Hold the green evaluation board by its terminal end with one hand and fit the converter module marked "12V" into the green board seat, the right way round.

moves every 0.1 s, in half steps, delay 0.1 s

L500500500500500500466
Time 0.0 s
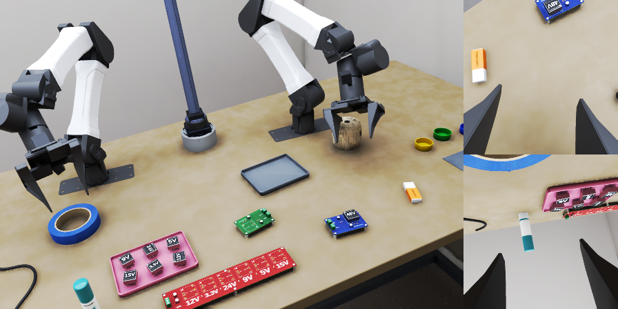C533 R401628418545558433583499555075 L557632454498576436409526533075

L492494497500512496500
L479482491498528488500
L469470480498548477500
L460454468496566467500
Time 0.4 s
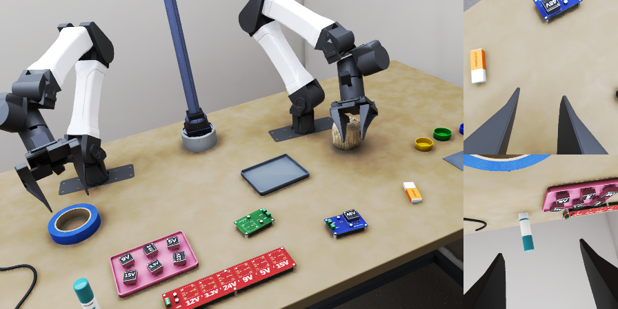C533 R401628418545558433583499555075 L556632454497577436411527536041

L455438455491582459500
L453432450488594453500
L448436447488600451500
L443442447487606449500
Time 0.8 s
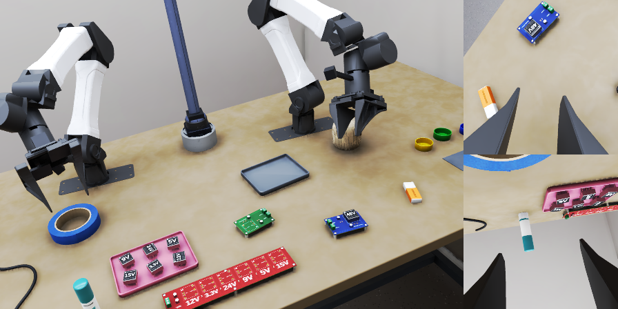C533 R401628418545558433583499555075 L551625447489577437433541562041

L437448447485608450500
L436456450483608451500
L435462448481608451500
L435468448480608452500
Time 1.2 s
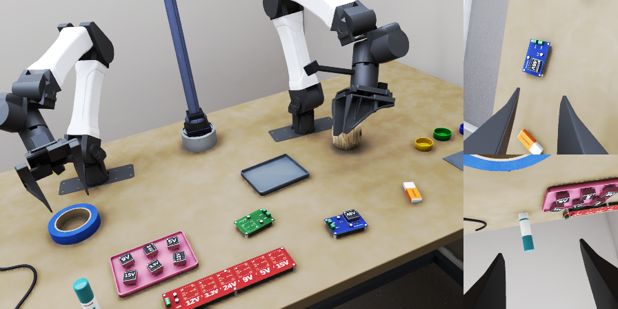C533 R401628418545558433583499555075 L544617438478576440478556580041

L434474446476608454500
L432480447474608454500
L431488447472608455500
L431494447470608456500
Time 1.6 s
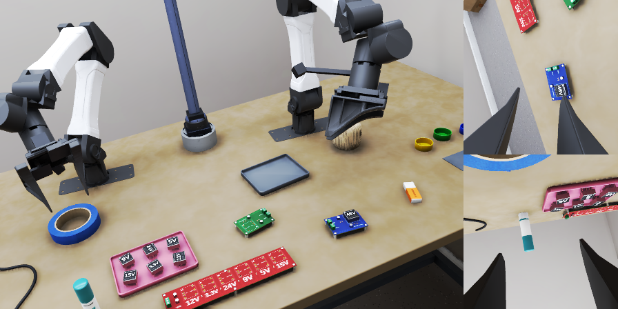C533 R401628418545558433583499555075 L536613429467576445527564572041

L428500446469608458500
L428506446467608459500
L424510448466608462500
L419514450464610462500
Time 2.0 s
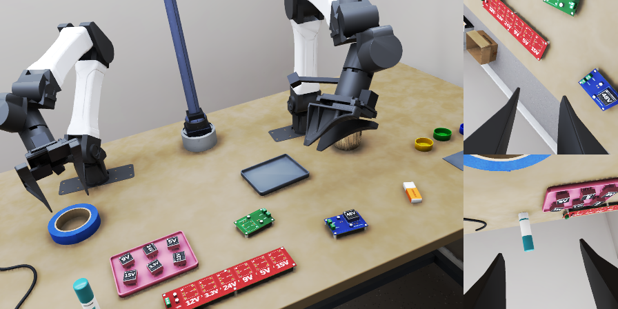C533 R401628418545558433583499555075 L526612419458577451566563541041

L412518450461610466500
L408524450460610468500
L402530452458610469500
L396536452459608471500
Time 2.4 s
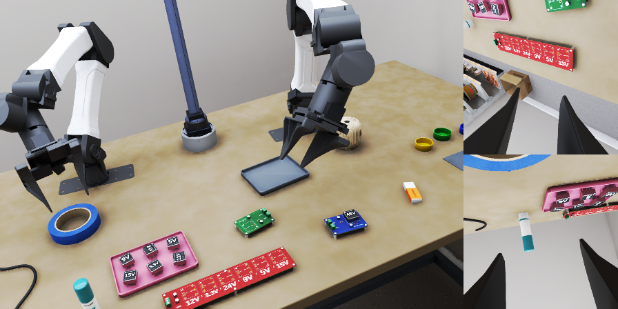C533 R401628418545558433583499555075 L514614411449576460585553494041

L390540452457608471500
L386542454456608474500
L381548458455608477500
L375554464454608479500
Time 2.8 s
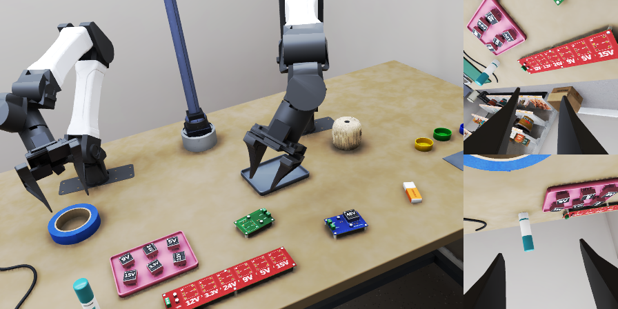C533 R401628418545558433583499555075 L498618402443576469577536446041

L367562472452606482500
L360566476453602484500
L360570474454590486500
L367572465455574487500
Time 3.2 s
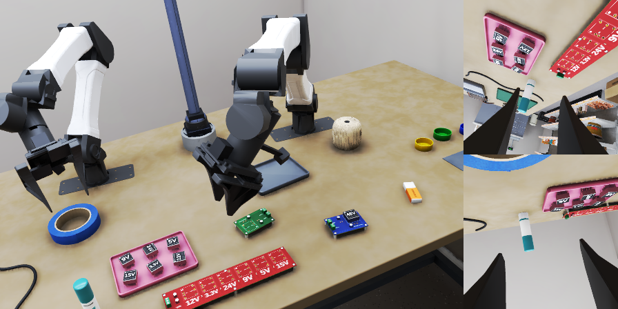C533 R401628418545558433583499555075 L479625397438576480546514412041

L392584475466554489500
L427604487481536490500
L457604495490520491500
L480596499497512493500
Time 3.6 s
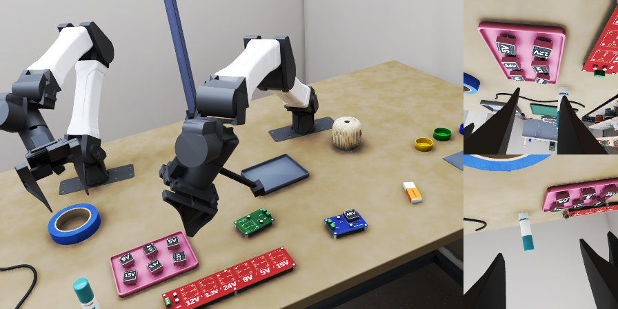C533 R401628418545558433583499555075 L463634396436576487521501402041

L494582500501506491500
L500556496
L498536490
hold
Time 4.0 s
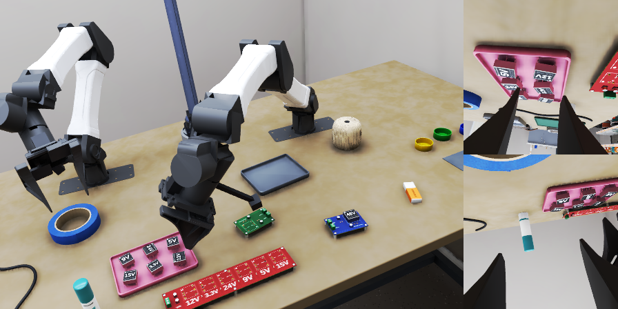C533 R401628418545558433583499555075 L462642397438578489518501402041

hold
L488526492501500502500
L468522484499498509500
L456536487502496512500
L451562495506496510500
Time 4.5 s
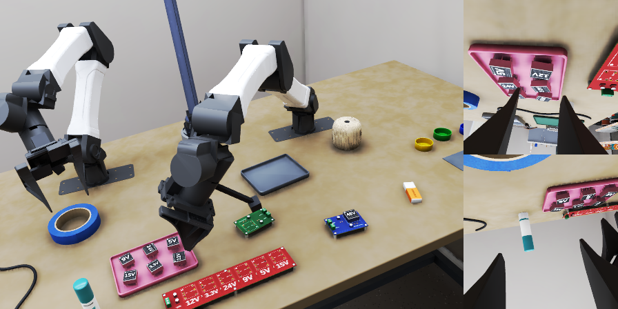C533 R401628418545558433583499555075 L461642396437577488518499402041

L453576505510498509500
L460582513510500505500
L475580518
L484570515511500500500
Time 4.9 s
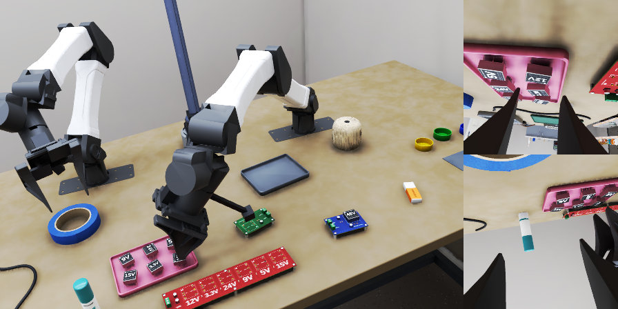C533 R401628418545558433583499555075 L456647395435575487520500402041

L491556510509500501500
hold
hold
hold
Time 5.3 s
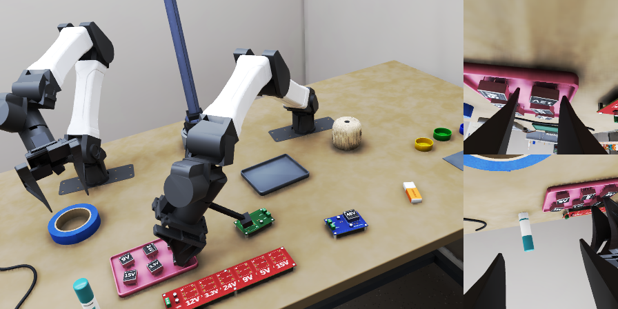C533 R401628418545558433583499555075 L455652396435575488520502402041

hold
hold
L495534510509500501460
hold
hold
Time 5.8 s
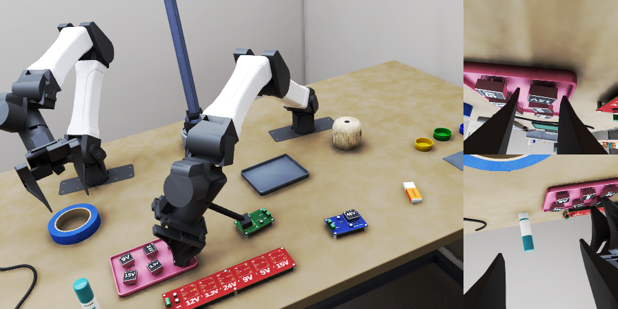C533 R401628418545558433583499555075 L455652396435575488520501402034

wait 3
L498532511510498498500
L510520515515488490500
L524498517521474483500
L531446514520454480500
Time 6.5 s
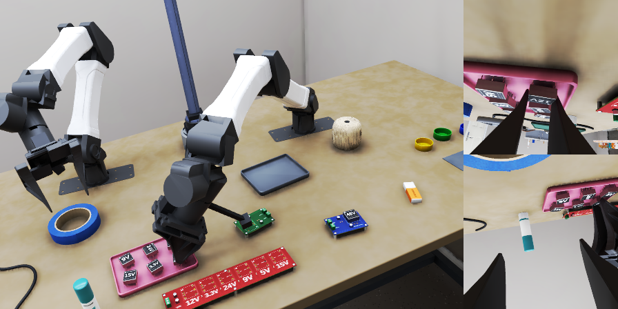C533 R401628418545558433583499555075 L455651396435575488521502402024

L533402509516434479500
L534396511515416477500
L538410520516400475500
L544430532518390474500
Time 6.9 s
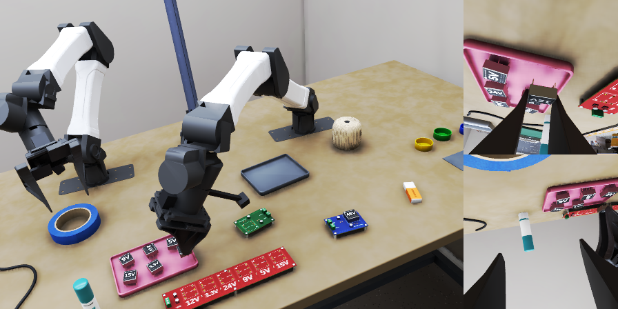C533 R401628418545558433583499555075 L459646397446582481544507410025

L550450536516382475500
L553464533510376477500
L557478532507372480500
L552484519497372486500
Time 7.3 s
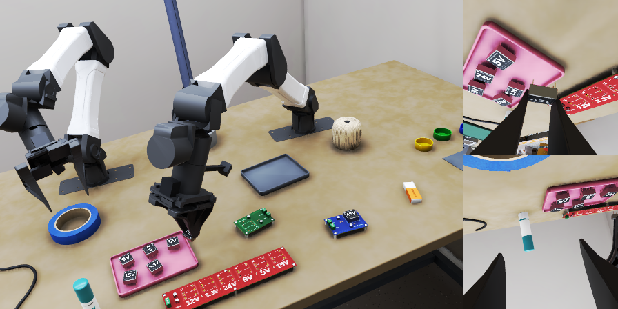C533 R401628418545558433583499555075 L464640401468589467580506440024

L548480507486372490500
L546472502474372495500
L543462494463376499500
L539456489454382503500
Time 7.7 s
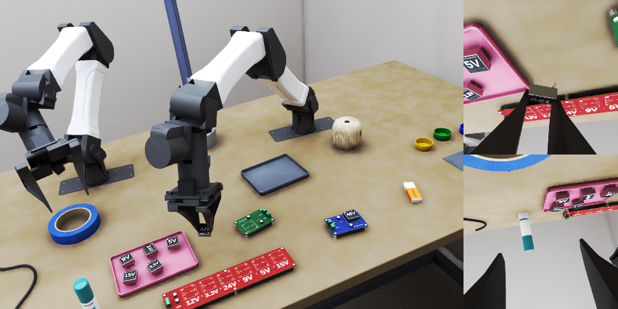C533 R401628418545558433583499555075 L471643404496591458599498488024

L537456486446390506500
L532460483445404508500
L525468482448422509500
L518486487458440508500
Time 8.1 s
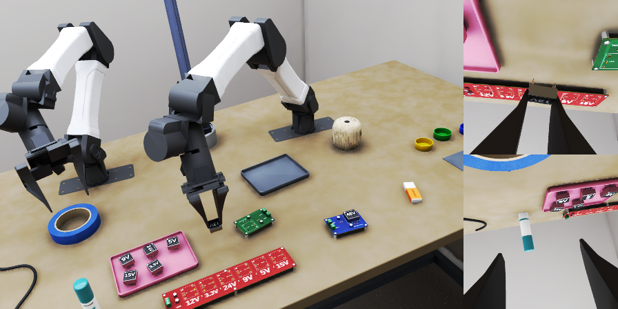C533 R401628418545558433583499555075 L476642405520583448594498533024

L515502490468458506500
L510510494
L507510497484482504500
L503498497486490503500
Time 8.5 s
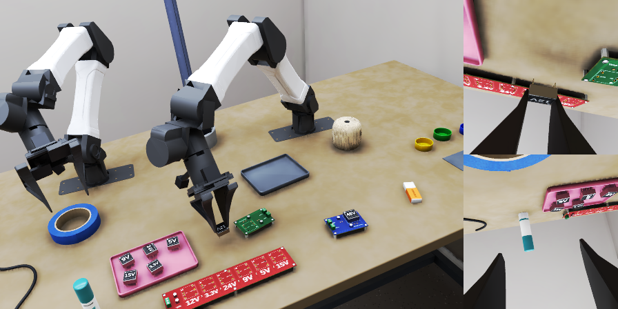C533 R401628418545558433583499555075 L479646406530578445587502550024

hold
hold
hold
R500500500500500500466 L497510497494498500500
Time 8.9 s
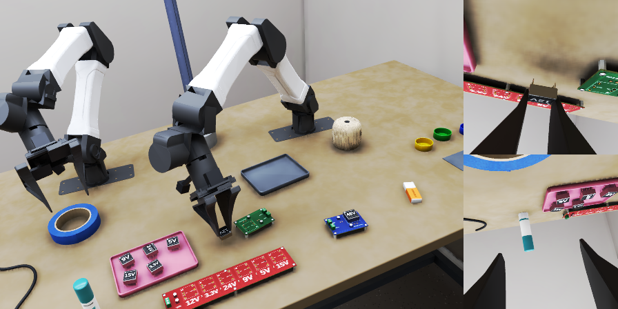C533 R401628418545558433583499555075 L479648406531577445585503552024

L499540503497496497500
L500554504499496496500
L502558506
L501552504
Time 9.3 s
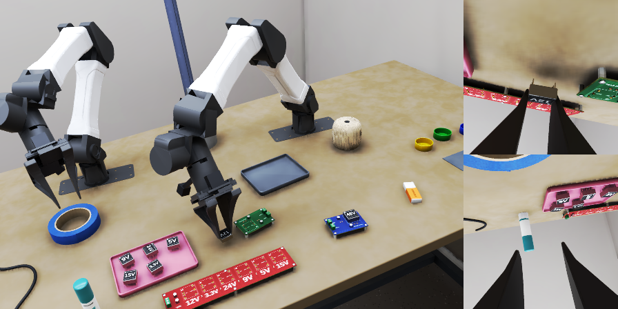C533 R401628418545558433583499555041 L479650406532577445585503552024

R501500502502502499500 L501548502500498494500
R508496505515510488500 L503538501
R521492509530520478500 L500530500499498496517
R537482507550528464500 L501530502500498496500
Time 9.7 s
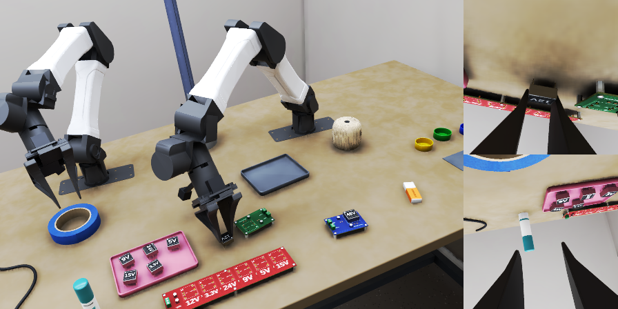C533 R401628418546559433584498555041 L479653406532577444585502553025

R553468503564534454500 L500524504501500497500
R566454494577540449500 L492492514508510499500
R577450488588544449500 L485458523514522503500
R588452484597550450500 L491430527522540507500
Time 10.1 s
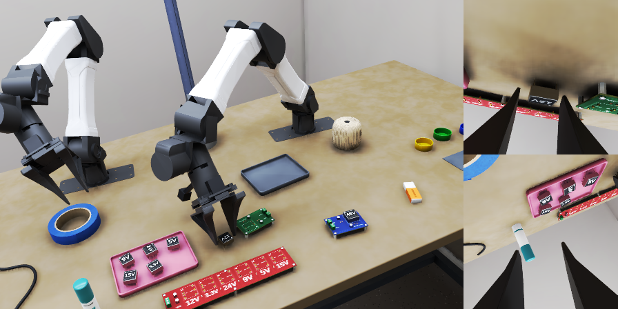C533 R408624417551565443586470542041 L479653406532577444585503552041

R595456479603552456500 L504408526528556511500
R600466477606558464500 L524398523530574516500
R606474474611560470500 L545400521528586522526
R611484470612564481500 L566420526522598524500
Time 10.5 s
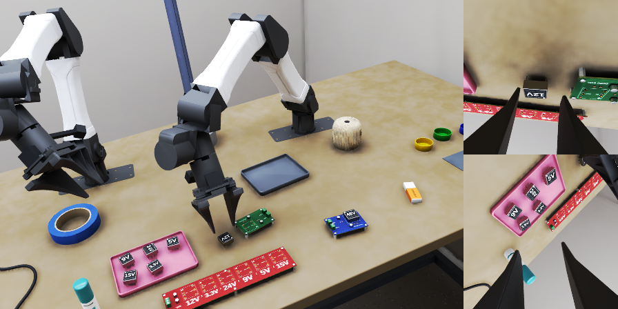C533 R421618412557574464581442509041 L480647410519584450594499534042

R616492468613566489500 L576448542519608521500
R620502467613568498500 L569474551512616519500
R627514468610570507500 L553480550500622522500
R632534469606570515500 L543474539484622525500
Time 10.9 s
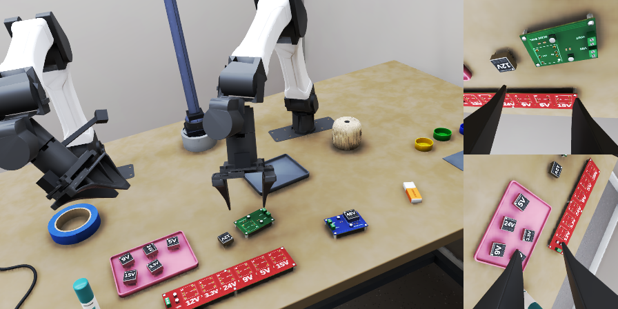C533 R438617405557581487573443463041 L494640414494590457600506497067

R639552471601570523500 L538464533468620529500
R643574475592564529500 L533460526456616530500
R643588482581558533500 L529458519445610530500
R636598486560546528500 L523464515437600526500
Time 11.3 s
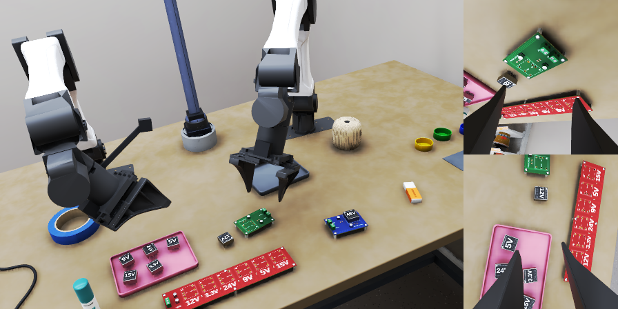C533 R458623400551585510562471427041 L503638421465585461587514453067

R621600492542536525500 L518470513434590523500
R588600511529524521500 L512480508437572520500
R556598524522516517500 L505492502444556515500
R533582526514512514500 L491518499460540513500
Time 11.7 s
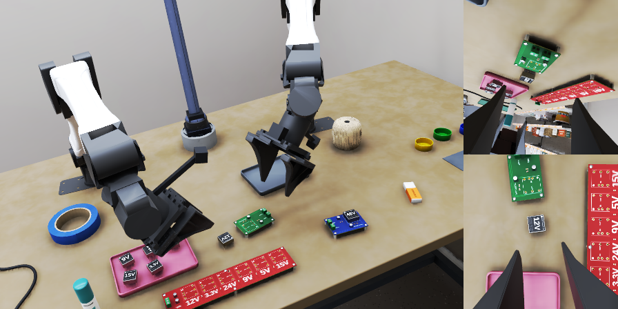C533 R475636402544587524554495416041 L508637424444573460564508424067

R514570527511508511500 L475542497478528509500
R506556521 L465548498488522507500
L461546500495518504500
R503528503 L466540500
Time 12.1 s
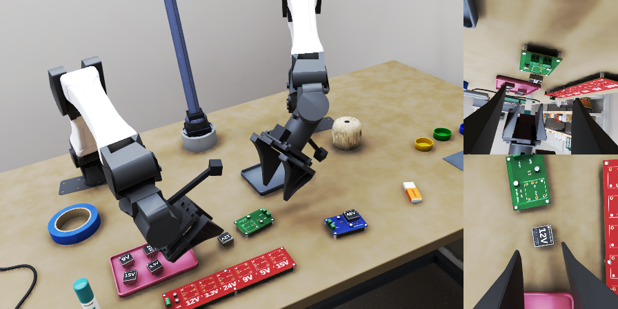C533 R477643406542587527551502414041 L507641425437566460555502416067

L472528504
hold
hold
R512514498494502500500 L492522490498500501500
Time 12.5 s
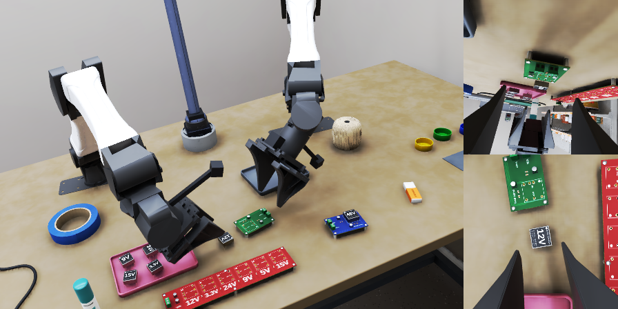C533 R478643405543587526551501414041 L504644425435566462552502414067

R523510493486506497500 L491534482497496499500
R526520501483506496500 L488550479
R526534512487504499500 L483562483502496499500
R516550515493502503500 L486566492506496498500
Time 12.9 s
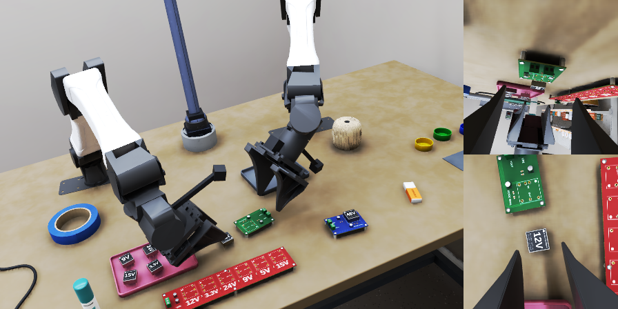C533 R479647406543587524550499413041 L503646423435565461552500414067

R511560511498502505500 L491560499
R506554504500502504500 L494548502
R501550504 L498538505504498499500
hold
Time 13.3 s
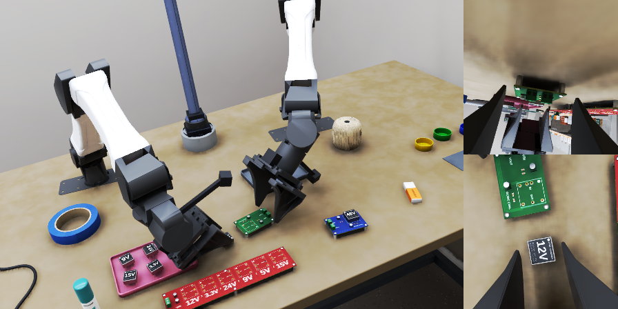C533 R481652408543587523550498413041 L501653422436566462552502415067

L499522503
hold
hold
L500518504504498499500
hold
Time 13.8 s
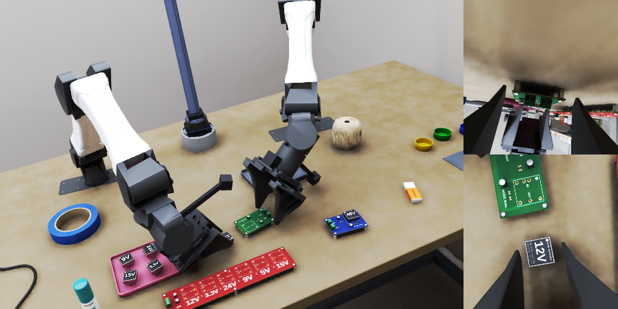C533 R481654407543587523549498413041 L501654422436566462552502415067

R497528508505500507460 L500520504504498499460
L500520504504498499460
L500518504504498499460
L500518506504498499490
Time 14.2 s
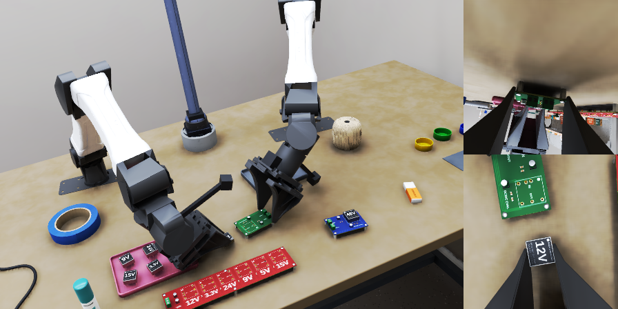C533 R481654407543587523549498413024 L501654422436566462552502415049

L500518506504498499490
L500518506504498499490
R498522505
R497488503502502506500
R499450503500504504500
R513420499497504503500
R531396497493506498500
R556394506487502494500
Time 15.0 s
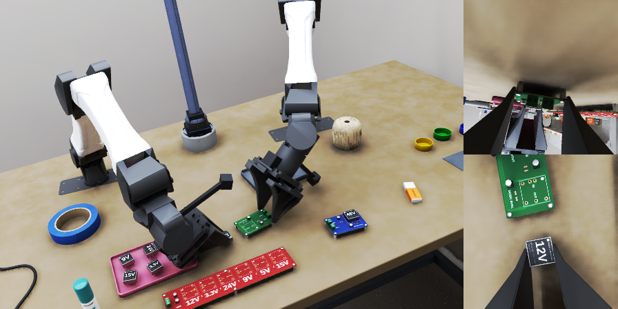C533 R481652408542588524549501413024 L501654422436566462552502415049

R573412523486500492500
R576460537492498497500
R569508540498496501500
R554528529
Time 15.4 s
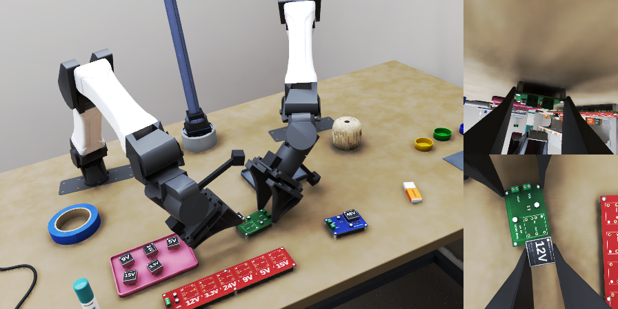C533 R489642411544587522550496414024 L501654422436566462552502415049

R538532511499500503500
R525532499
hold
hold
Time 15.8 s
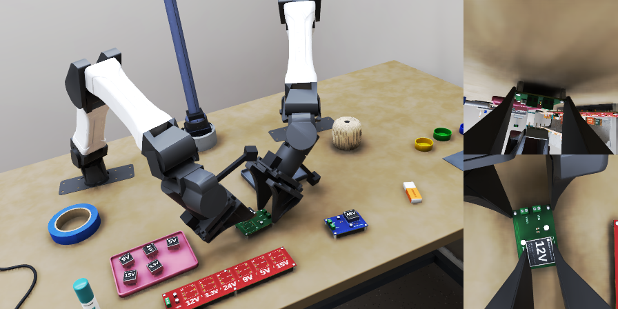C533 R494644415544587523551497414024 L501654422436566462552501415049

hold
R510504492495504498500
R508500493492504497500
R506502493492506497500
R501508497
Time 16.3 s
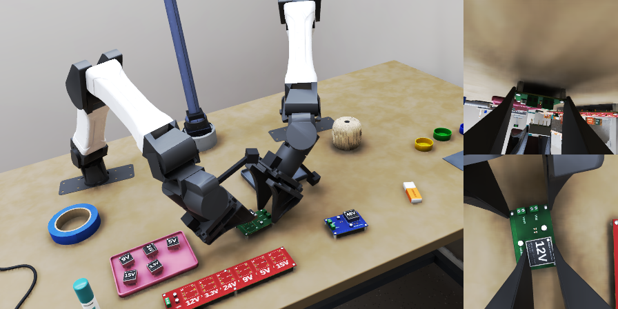C533 R495645414544587522551496414024 L501654422436566462552501415049

R499508503
R500500500
hold
R504488499
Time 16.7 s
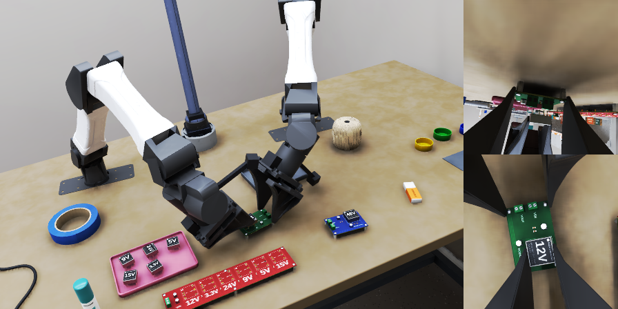C533 R494648415544587522549497413024 L501654422436566462552501415049

hold
hold
hold
hold
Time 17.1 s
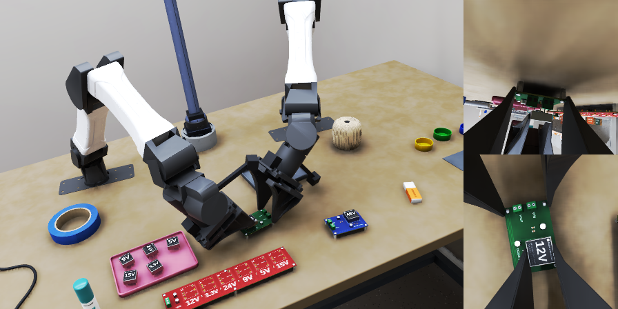C533 R494648414545587521549496413024 L501654422436566461552501415049

R502486495
R503490492
R502492493
R500494496
R499496496
hold
R497498499
R497494499
R499492498496502500500
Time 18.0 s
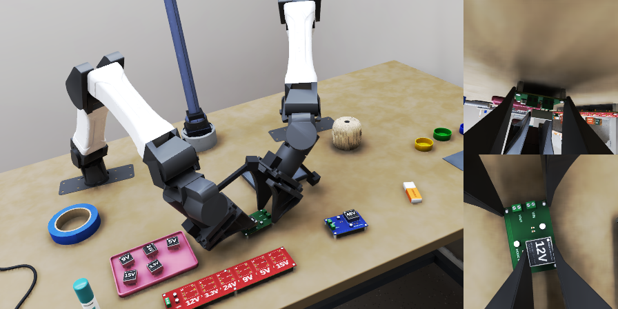C533 R494649414545587521549496413024 L501654422436566461552501415049

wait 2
R493504498497502503500 L501508504502500499500
R485522499497502510500 L501500502500500500500
R472548504499502520500 L502498499
R456576508501504530500
R437608514503504542500
R415638520504504556500
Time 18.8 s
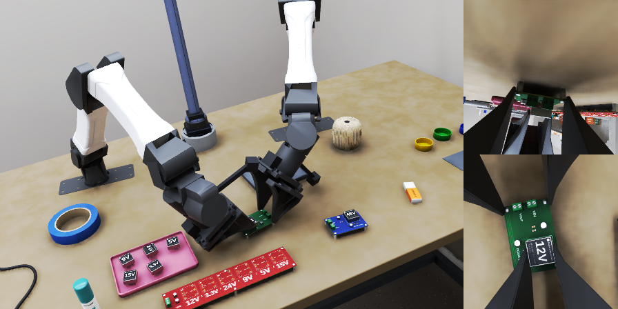C533 R494650415544587521549496413024 L502654422436566461553501415049

R394662526508502565500
R377682530510502576500
R367692534509502580500
R362696536508500583500
